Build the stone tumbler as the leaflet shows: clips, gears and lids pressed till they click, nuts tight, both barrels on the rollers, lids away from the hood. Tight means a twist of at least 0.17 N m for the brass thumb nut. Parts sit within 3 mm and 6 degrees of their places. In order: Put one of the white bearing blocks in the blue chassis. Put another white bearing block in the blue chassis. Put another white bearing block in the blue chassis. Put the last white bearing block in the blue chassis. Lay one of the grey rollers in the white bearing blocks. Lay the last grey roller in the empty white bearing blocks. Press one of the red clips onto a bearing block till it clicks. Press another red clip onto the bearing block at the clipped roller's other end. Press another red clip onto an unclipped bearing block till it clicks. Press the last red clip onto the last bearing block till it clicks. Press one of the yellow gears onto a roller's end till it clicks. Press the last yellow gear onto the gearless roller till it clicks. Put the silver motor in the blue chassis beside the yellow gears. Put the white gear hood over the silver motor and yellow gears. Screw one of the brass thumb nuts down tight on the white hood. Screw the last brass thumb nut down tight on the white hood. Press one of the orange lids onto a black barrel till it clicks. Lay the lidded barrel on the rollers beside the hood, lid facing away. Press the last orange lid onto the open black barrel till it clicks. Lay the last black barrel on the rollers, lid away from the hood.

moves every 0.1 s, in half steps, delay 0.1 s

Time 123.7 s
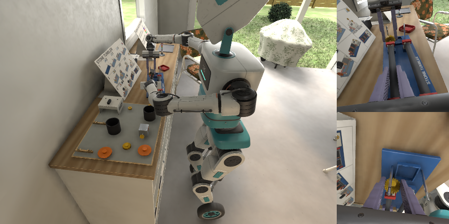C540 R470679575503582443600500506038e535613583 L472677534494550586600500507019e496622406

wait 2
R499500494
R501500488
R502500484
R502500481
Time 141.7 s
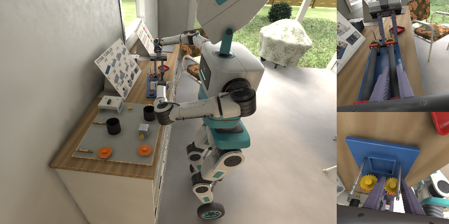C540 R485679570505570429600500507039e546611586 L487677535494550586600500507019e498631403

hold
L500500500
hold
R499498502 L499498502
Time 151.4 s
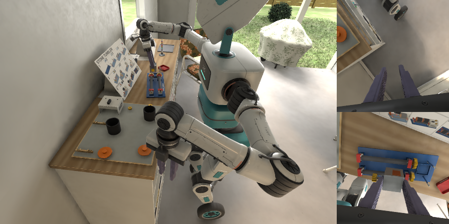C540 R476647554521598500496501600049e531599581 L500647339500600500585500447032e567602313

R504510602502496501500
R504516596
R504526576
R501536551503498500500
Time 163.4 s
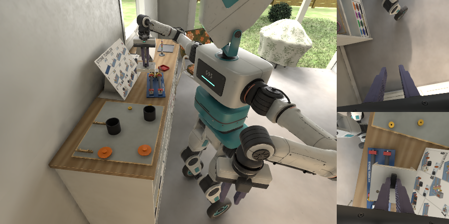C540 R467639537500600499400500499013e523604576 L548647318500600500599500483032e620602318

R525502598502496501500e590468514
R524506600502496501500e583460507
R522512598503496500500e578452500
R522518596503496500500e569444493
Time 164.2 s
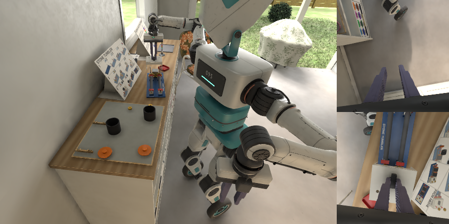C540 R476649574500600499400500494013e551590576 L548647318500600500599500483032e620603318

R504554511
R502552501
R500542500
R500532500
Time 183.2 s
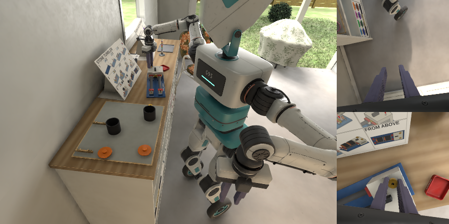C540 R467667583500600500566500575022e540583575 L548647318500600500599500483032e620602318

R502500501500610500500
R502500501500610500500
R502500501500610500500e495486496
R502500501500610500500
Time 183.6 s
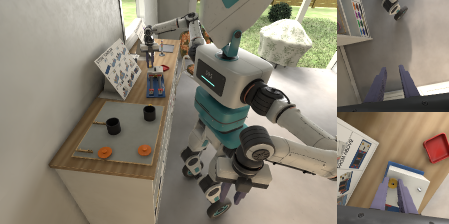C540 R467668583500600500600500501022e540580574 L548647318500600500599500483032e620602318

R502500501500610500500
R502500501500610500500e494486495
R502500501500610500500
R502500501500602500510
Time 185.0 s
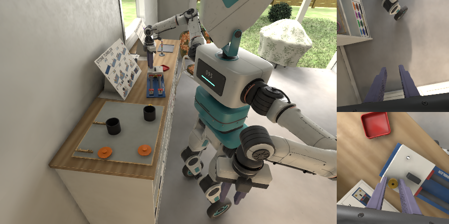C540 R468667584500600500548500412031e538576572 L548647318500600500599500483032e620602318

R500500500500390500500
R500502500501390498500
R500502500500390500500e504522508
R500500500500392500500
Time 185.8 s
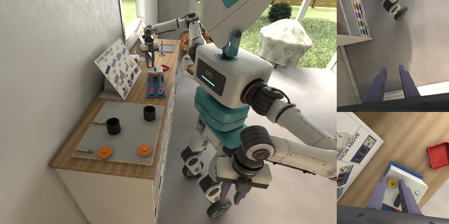C540 R467667583500600500583500555031e540583575 L548647318500600500599500483032e620602318

R500500500500390500500e502516504
R500500500500390500500
R500500500500390500500
R500500500500390500500
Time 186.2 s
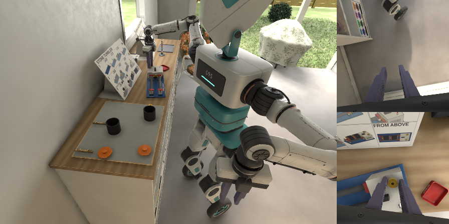C540 R467667584500600500504500600031e541586575 L548647318500600500599500483032e620603318

R500500500500392500500e505514504
R500500500500392500500
R500500500500390500500
R500500500500390500500e503512502
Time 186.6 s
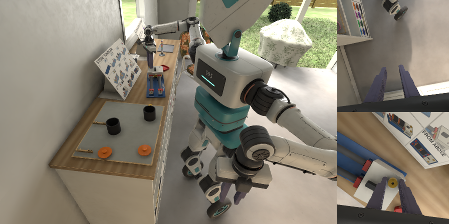C540 R467667584500600500437500578031e541588576 L548647318500600500599500483032e620602318

R500500500500390500500
R500502500500390500500
R500502500500390500500
R500500500500390500500e500514503
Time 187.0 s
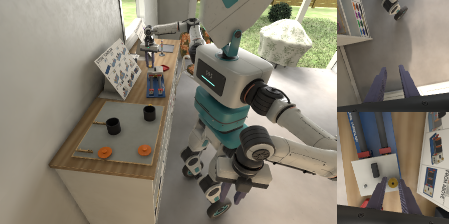C540 R467668583500600500400500505031e542589576 L548647318500600500599500483032e620602318

R500498500501390498500
R500500500500390500500
R500500500500390500500
R500500500500398500469e502508501
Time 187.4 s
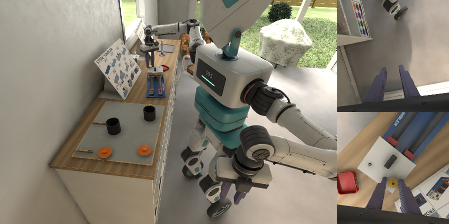C540 R467668583500600500429500429031e542591577 L548647318500600500599500483032e620602318

R500500500500436500500
hold
hold
R502500501501500498500
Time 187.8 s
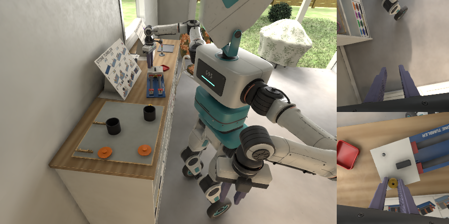C540 R467667583499600500462499408022e542592577 L548647318500600500599500483032e620602318

hold
hold
hold
hold
R502500501500546500500
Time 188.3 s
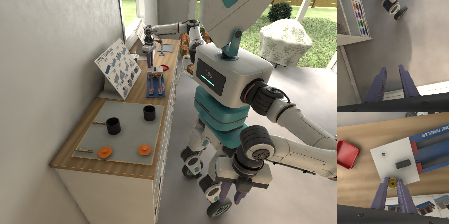C540 R467667583500600500462500408022e542592577 L548647318500600500599500483032e620602318

R502500501500594500500e500498500
R502500501501610498500
R502500501501610498500
R502500501500610500500
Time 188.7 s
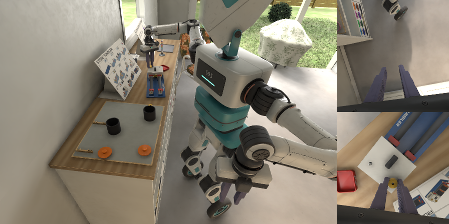C540 R467667583500600500409500459022e542591577 L548647318500600500599500483032e620602318

R502500501500610500500e498494499
R502500501500610500500
R502500501500610500500
R502500501500610500500e498494499
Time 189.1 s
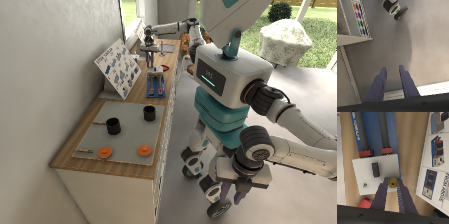C540 R467667583500600500409500540022e541588576 L548647318500600500599500483032e620602318

R502500501500610500500
R502500501500610500500
R502500501500610500500e498494499
R502500501500610500500
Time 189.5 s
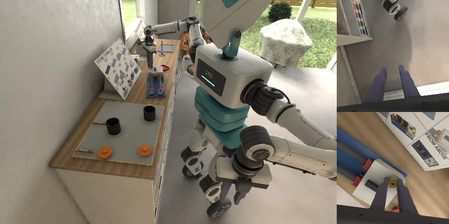C540 R467668583500600500469500595022e541587576 L548647318500600500599500483032e620602318

R502500501500610500500
R502500501500610500500
R502498501500610500500e497490498
R502498501500610500500
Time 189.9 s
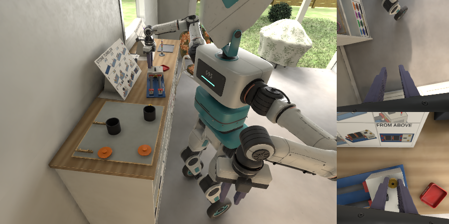C540 R467668583500600500549500587022e540584575 L548647318500600500599500483032e620602318

R502498501500610500500
R502498501500610500500e495488496
R502498501500612500500
R502498501500612500500
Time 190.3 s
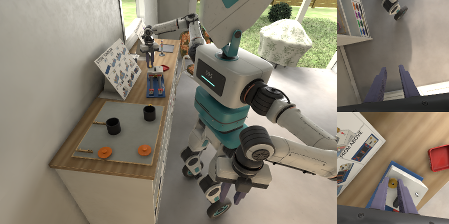C540 R467668583500600500598500521022e540581574 L548647318500600500599500483032e620603318

R502498501500610500500e496484495
R502498501500610500500
R502498501500610500500
R502498501500610500500e496486495
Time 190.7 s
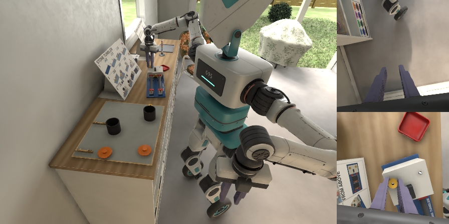C540 R467668583500600500581500442022e538577573 L548647318500600500599500483032e620602318

R502498501500602500510
R502498501500564500509
R502498501500524500500
hold
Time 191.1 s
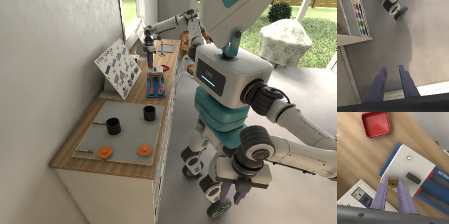C540 R467668583500600500543500410022e538576572 L548647318500600500599500483032e620602318

hold
R498500499
hold
hold
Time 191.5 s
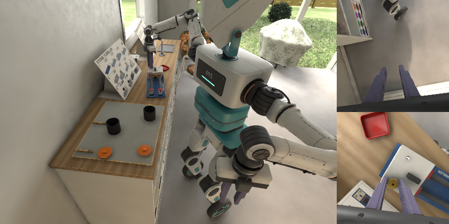C540 R467667584500600500543500410031e538576572 L548647318500600500599500483032e620602318

hold
R500500500500454500500
R500500500500406500500
R500500500500390500500e508522509
R500500500500390500500
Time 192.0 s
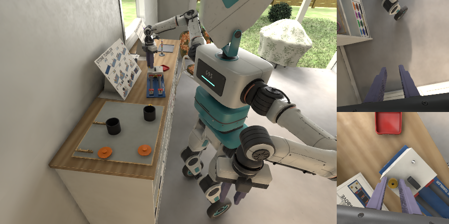C540 R467667583500600500578500438031e539578573 L548647318500600500599500483032e620602318

R500500500500392500500
R500500500500392500500
R500500500500390500500e506516505
R500500500500390500500
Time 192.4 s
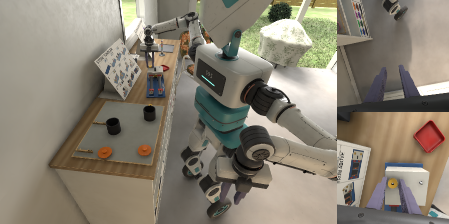C540 R467667584500600500596500526031e540581574 L548647318500600500599500483032e620602318

R500500500500390500500
R500500500500390500500e506516505
R500500500500390500500
R500500500500390500500
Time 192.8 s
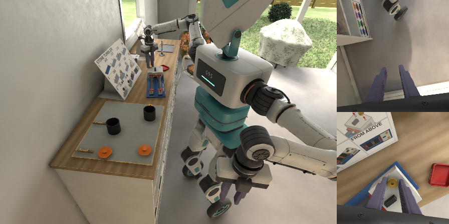C540 R467667583500600500554500584031e540585575 L548647318500600500599500483032e620602318

R500500500500390500500e502516504
R500500500500390500500
R500500500500392500500
R502500501500392500500
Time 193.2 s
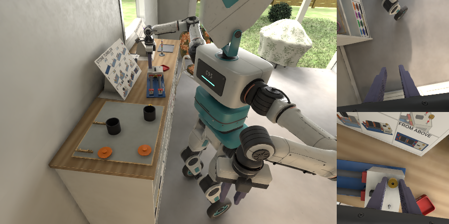C540 R467667583500600500474500597031e541587576 L548647318500600500599500483032e620602318

R500500500500390500500e503512502
R500500500500390500500
R498500499500390500500
R500500500500390500500e500512503
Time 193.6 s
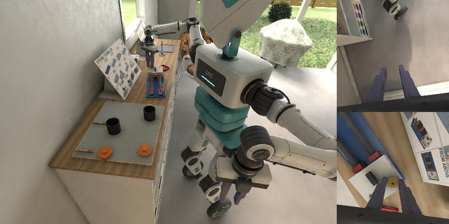C540 R467667583500600500411500546031e542589576 L548647318500600500599500483032e620603318

R500500500500390500500
R500500500501390498500
R500500500501390498500e499510502
R500500500500390500500
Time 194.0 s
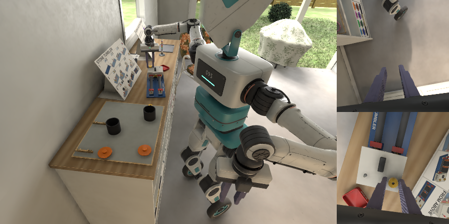C540 R467667583500600501406500465031e542591577 L548647318500600500599500483032e620602318

R500500500500392500500
R500500500500398500469
R500500500500436500500
R500500500501478498500
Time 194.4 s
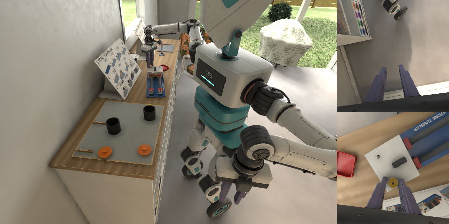C540 R467667583499600500457500410031e542592577 L548647318500600500599500483032e620603318

R500500500501496498500e499508502
hold
hold
hold
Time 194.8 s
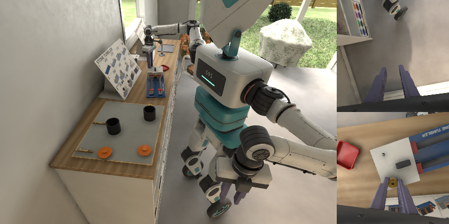C540 R467667583500600500461500408022e542593577 L548647318500600500599500483032e620602318

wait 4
R500500503
hold
hold
R500502503500546500500
R500502503500594500500
R500502503500610500500
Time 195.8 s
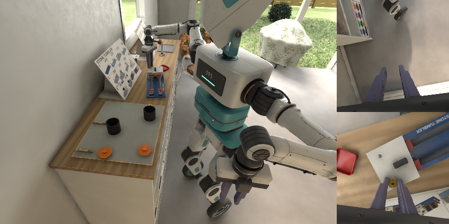C540 R467667583500600500433500426022e542592577 L548647317500600500599500483032e620602318

R500500503500610500500e501494498
R500500503500612500500
R500500503500612500500e503498500
R500500503500612500500
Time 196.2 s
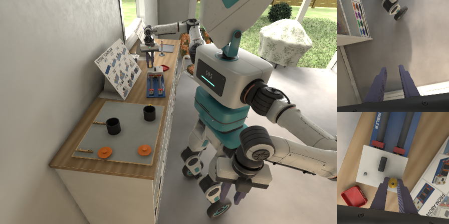C540 R467667583500600500400500500022e541590577 L548647318500600500599500483032e620602318

R500500503500612500500
R500500503500612500500
R500500503500612500500e501492498
R502500504500612500500
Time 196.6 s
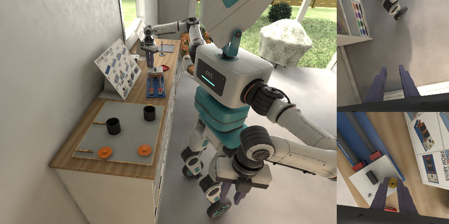C540 R467667583500600500433500574022e541588576 L548647318500600500599500483032e620602318

R500500503500612500500
R500500503500612500500e500490497
R500500503500612500500
R500500503500612500500e500490497
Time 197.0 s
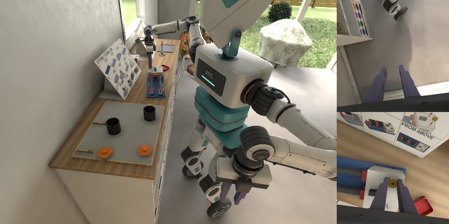C540 R467667583500600500511500599022e541586576 L548647318500600500599500483032e620602318

R502500501500612500500
R502500501500610500500
R502500501500610500500e497490498
R502500501500610500500
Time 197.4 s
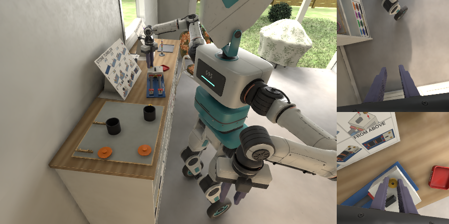C540 R467667583500600500587500550022e540583575 L548647318500600500599500483032e620602318

R500500503500610500500
R502500501500610500500e495488496
R500500503500610500500
R502500501500610500500
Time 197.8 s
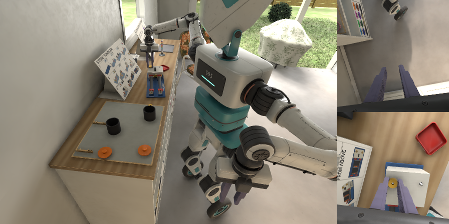C540 R467667583500600500598500479022e539580574 L548647318500600500599500483032e620602318

R500500503500610500500e495484494
R500500503500610500500
R500500503500604500510
R500500503500566500509
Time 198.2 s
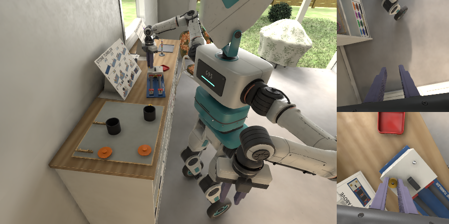C540 R467668583500600500552500415022e538576572 L548647318500600500599500483032e620603318

hold
R500500500
R500500497500500500500
hold
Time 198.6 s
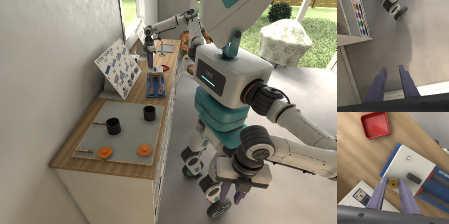C540 R468668584500600500543500410031e538575572 L548647318500600500599500483032e620603318

R500500500
hold
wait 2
R500500500500454500500e505514506
R500500500500408500500
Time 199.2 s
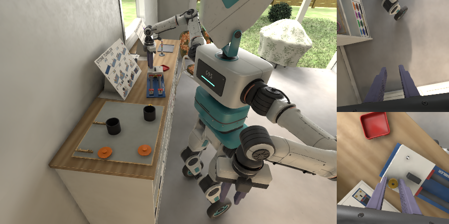C540 R468667584500600500555500416031e538576572 L548647318500600500599500483032e620602318

R500500500498392499500
R500500500500390500500e504522508
R500500500500390500500
R500500500500390500500
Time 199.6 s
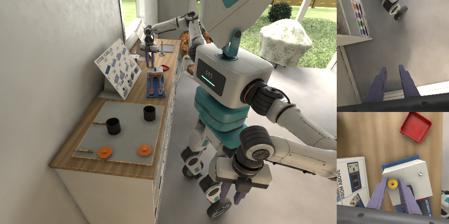C540 R467667584500600500599500484031e539581574 L548647318500600500599500483032e620602318

R502500501500390500500
R500500500500390500500e506516505
R500500500500390500500
R500500500500390500500
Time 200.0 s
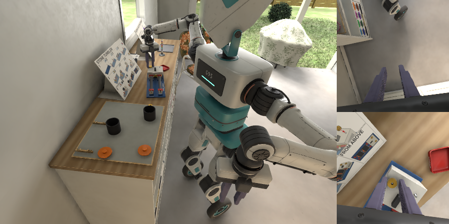C540 R468667584500600500578500563031e540583575 L548647318500600500599500483032e620602318

R500500500500392500500e505514504
R500500500500392500500
R500500500500390500500
R500500500500390500500e503510502
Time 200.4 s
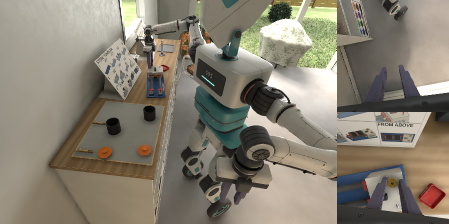C540 R468667584500600500506500600031e541586576 L548647318500600500599500483032e620602318

R500500500500390500500
R500500500500390500500
R500500500500390500500e505516504
R500500500500390500500
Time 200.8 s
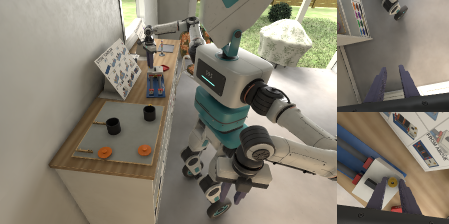C540 R468667584500600500430500572031e541588576 L548647318500600500599500483032e620602318

R500500500500392500500
R500502500500392500500
R500500500500390500500e500514503
R500500500500390500500
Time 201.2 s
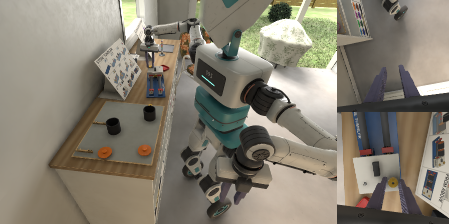C540 R468667584500600500400500497031e542590577 L548647318500600500599500483032e620602318

R500500500500390500500
R500500500501398498469
R500500500501436498500
hold
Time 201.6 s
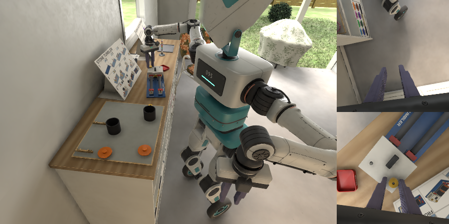C540 R467667584500600500425500434031e542591577 L548647318500600500599500483032e620602318

R500500500500496500500
hold
hold
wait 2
R502500501500544500500e500502500
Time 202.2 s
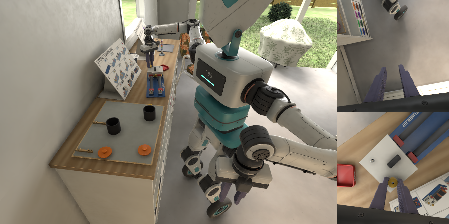C540 R467667583500600500426500432023e542591577 L548647318500600500599500483032e620602318

R502500501500586500500
R502500501500600500500
R502500501500602500500e500498500
R502500501500602500500
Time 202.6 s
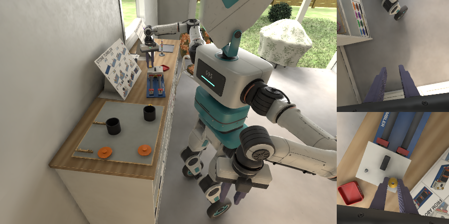C540 R467668583500600500401500486023e542591577 L548647318500600500599500483032e620602318

R502500501500602500500
R502500501500602500500
R502500501500602500500e498494499
R502500501500602500500
